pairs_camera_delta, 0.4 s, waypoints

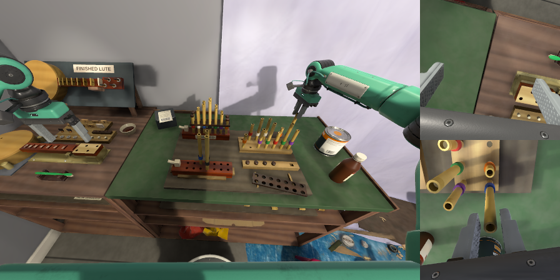R 436 -128 708, 0 71 70, -13 -70 71, 25. L -469 -7 469, 0 72 70, -100 0 0, 110. Base. Camera 1523, 0 -72 -70

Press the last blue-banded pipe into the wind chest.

R: position x=-1 y=-4 z=-4 grip=-25 | L: position x=+0 y=+0 z=+0 rotation rx=+0.1 ry=+0.0 rz=+0.0 | base forward=+0 left=+0 turn_left=+0.0
